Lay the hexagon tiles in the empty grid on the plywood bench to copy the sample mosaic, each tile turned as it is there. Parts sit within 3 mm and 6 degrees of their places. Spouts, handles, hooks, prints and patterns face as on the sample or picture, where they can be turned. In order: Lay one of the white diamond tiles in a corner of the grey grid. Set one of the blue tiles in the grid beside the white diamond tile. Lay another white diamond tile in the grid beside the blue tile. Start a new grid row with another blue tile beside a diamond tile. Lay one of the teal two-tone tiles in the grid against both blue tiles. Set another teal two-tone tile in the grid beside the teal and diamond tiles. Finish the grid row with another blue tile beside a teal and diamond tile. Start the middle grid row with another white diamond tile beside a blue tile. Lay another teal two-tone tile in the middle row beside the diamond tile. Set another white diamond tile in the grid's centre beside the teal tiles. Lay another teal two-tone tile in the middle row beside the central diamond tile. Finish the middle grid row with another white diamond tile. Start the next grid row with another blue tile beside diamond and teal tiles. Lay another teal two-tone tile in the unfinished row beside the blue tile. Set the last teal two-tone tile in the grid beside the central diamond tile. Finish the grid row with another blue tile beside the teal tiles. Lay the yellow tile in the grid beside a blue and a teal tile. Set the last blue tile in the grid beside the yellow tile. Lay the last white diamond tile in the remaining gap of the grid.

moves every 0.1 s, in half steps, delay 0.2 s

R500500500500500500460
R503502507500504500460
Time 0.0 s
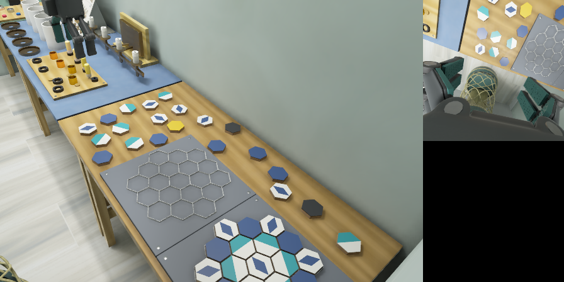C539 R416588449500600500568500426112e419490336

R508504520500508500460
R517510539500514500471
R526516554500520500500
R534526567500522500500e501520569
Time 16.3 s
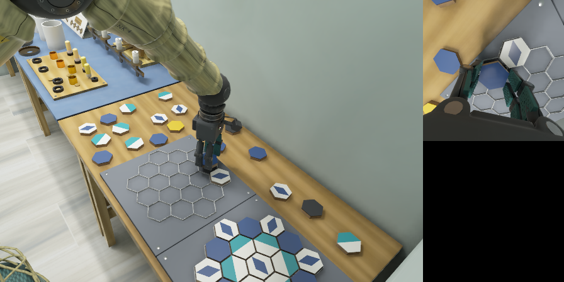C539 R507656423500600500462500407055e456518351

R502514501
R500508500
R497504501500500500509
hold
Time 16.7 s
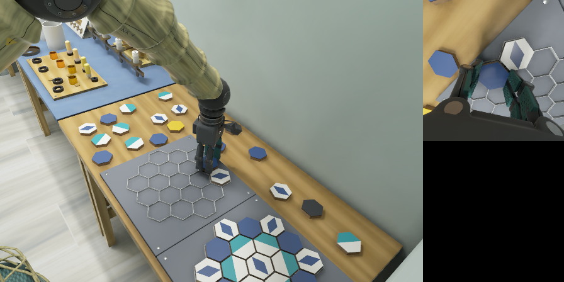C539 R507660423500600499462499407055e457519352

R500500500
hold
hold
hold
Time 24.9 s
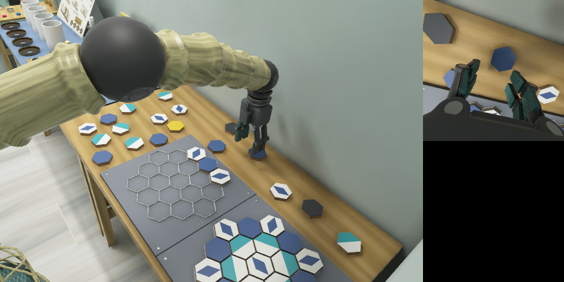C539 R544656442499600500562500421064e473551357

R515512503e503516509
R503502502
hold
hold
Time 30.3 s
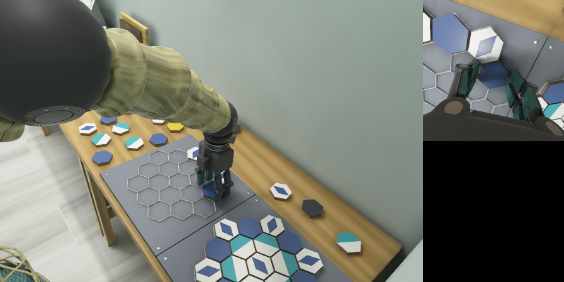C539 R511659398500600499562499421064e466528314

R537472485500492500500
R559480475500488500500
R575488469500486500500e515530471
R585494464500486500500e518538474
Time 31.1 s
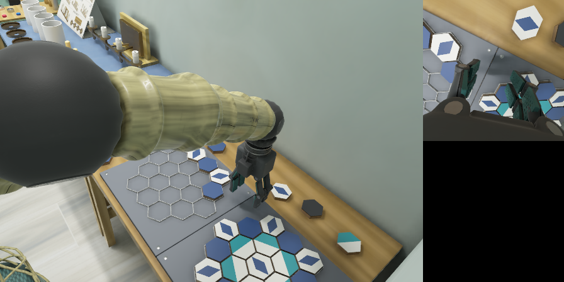C539 R539653386499600500574500433064e471539304

R592500462499486497500
R592500462501486498500
R592500462501486498500
R592500462498488499500
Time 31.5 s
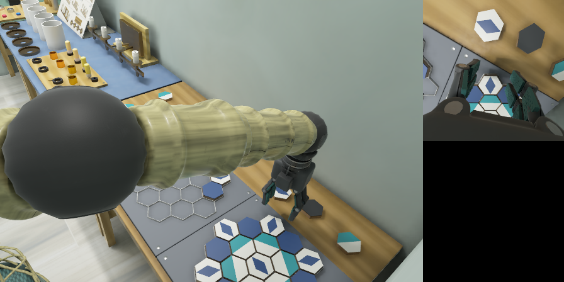C539 R560653377500600500581501441064e475548305

R591502463498488499500e521554529
R591504463499486497500
R589508462499486497500
R580510468499486497500
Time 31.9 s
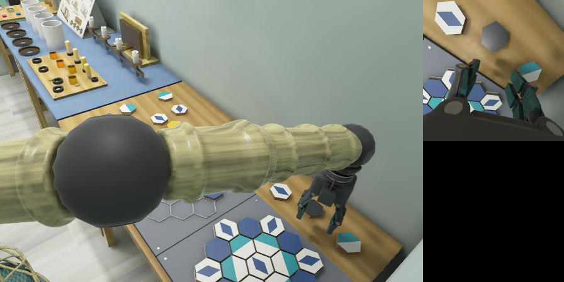C539 R580654368499600500587501450064e480560312

R566514475499488497500
R546518483499490497500
R527518489499492497500
R512510496
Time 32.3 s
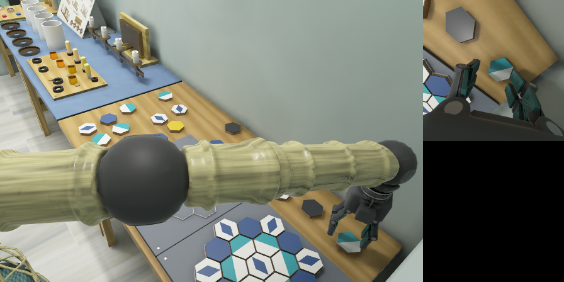C539 R595657362499600500591501458064e484574323

hold
hold
hold
R498506506500500500500
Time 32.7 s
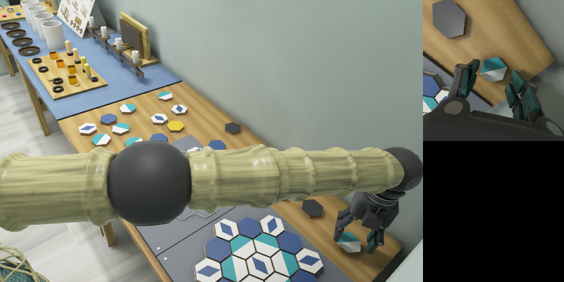C539 R597658361500600500592500460064e485577324

R500512510
R499516509
R498516503
R499514502
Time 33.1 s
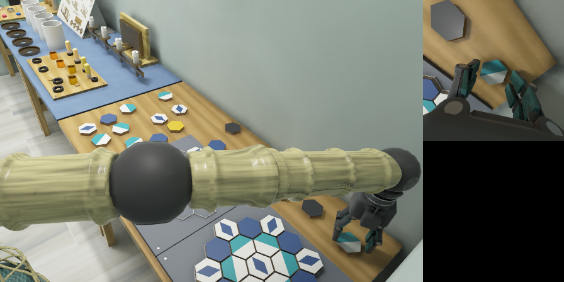C539 R597661362500600500592500460064e485578326

R499512502500500500497
R499508502
hold
R497498501
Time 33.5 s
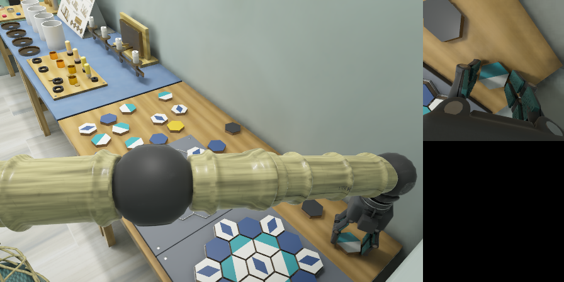C539 R597664362500600500592500460061e485580327

R499498502500500500492
hold
hold
hold
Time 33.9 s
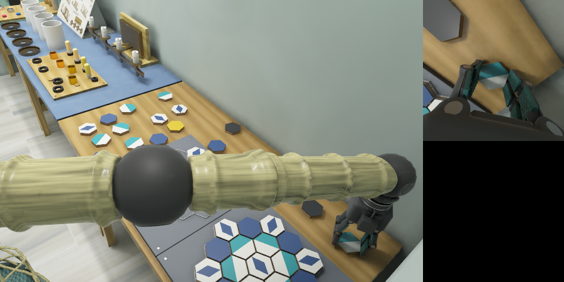C539 R597664363500600500592500460055e485581327

R497480501
R493462503500502500500
R479454510500512500500
R463458518500524500500
R446468526500532500500e486434454
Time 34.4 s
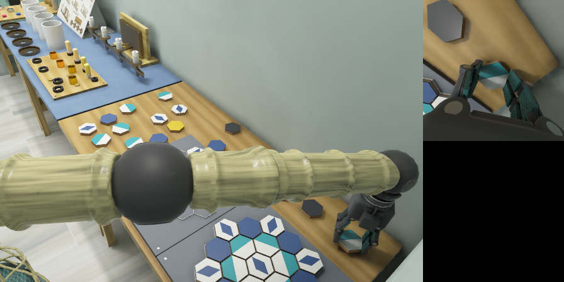C539 R596660363500600500591500458055e484575325

R431478533500534500500e482434449
R423486537500534500500
R418490541500536500500
R414494543499536502500
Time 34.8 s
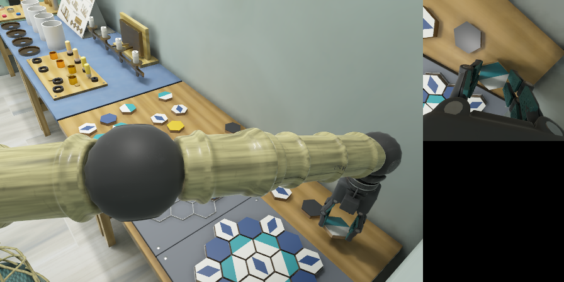C539 R584654369501600500578500438055e480560315

R414496543501534503500
R416498541501534503500e481454489
R416498541501536503500e480454494
R416496541500536500500e479452502
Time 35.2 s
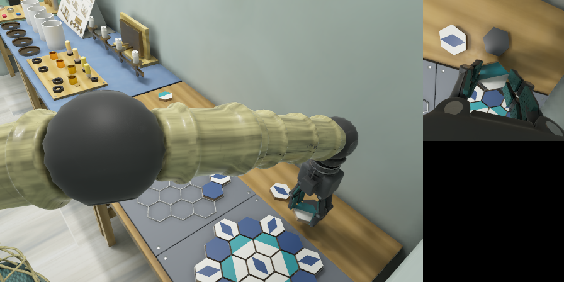C539 R565653378501600500558500419055e476547311

R416496544500534500500
R414496543501534503500
R416498541501536503500
R417498543500536500500e477454526
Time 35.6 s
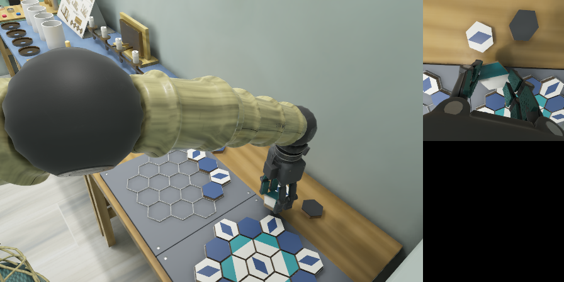C539 R547653387501600500534500406055e471536313

R416496544500534500500e476456527
R416498541501534503500e475456533
R416498541501536503500e473456540
R416500541499536502500e469456544
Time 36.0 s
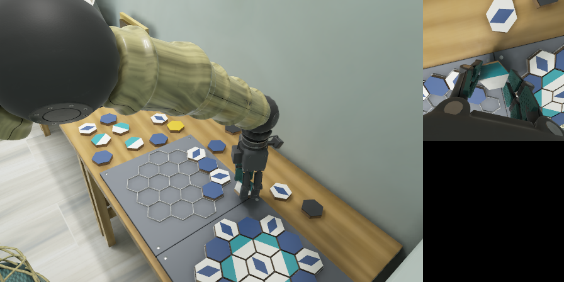C539 R528653396501600500508500400055e465525320

R418500541500534500500
R426504537500534500500
R438508530501534503500
R456512521501526503500
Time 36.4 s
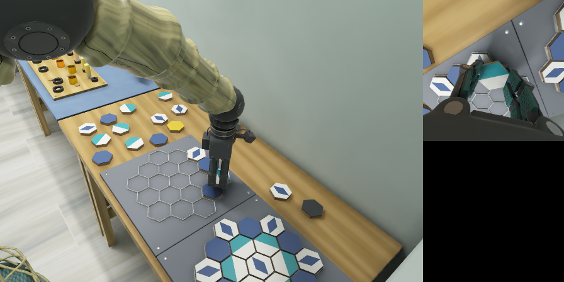C539 R510653405501600500480500402055e458516332

R475512512500518500500e492492522
R487506505500510500500e499498509
hold
hold
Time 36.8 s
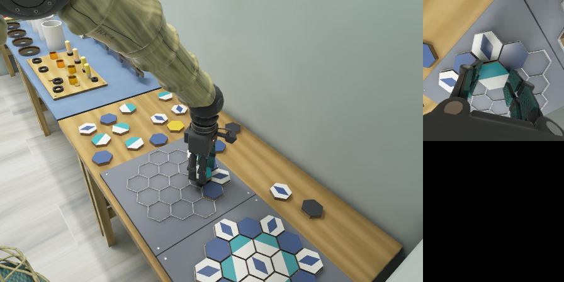C539 R502656409500600500463500407055e455513338

hold
R502508501
R502516504
R501518503
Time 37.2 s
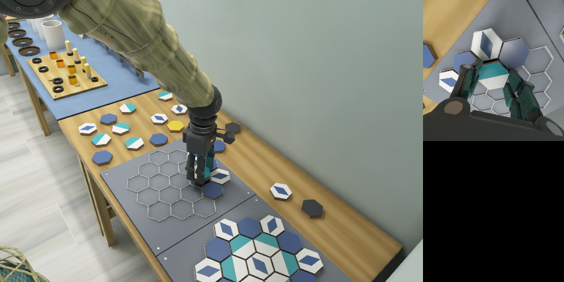C539 R501657409500600500462500407055e456514338

R500514500
R498508499
R498504499500500500509
hold
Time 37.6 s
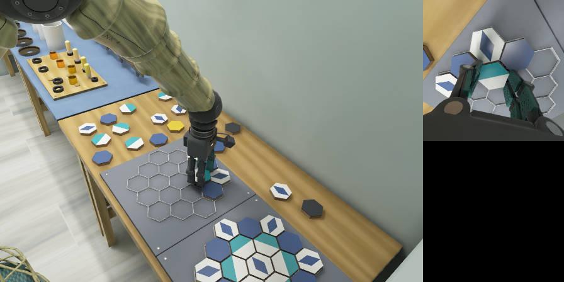C539 R502660409500600500462500407055e457515340

R500500500
hold
hold
hold
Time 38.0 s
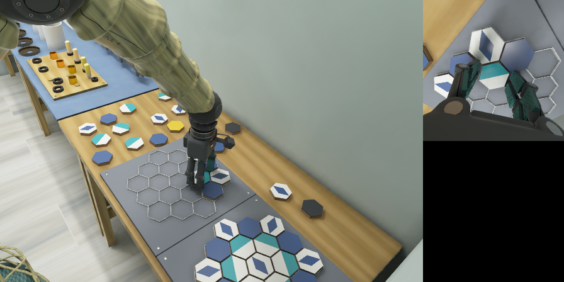C539 R502660409500600500462500407064e457515340

R496486502
R494474505500496500500
R483472515498488499500
R467476526498480499500
R450480541500474500500e488490506
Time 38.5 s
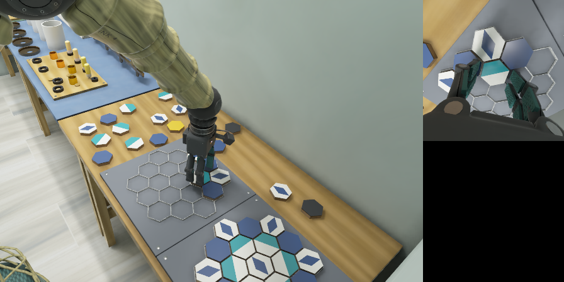C539 R500656411500600500466500406064e455513339

R436484551500470500500e491492513
R429492558500470500500
R425496563500470500500
R422500563500470500500e487496540
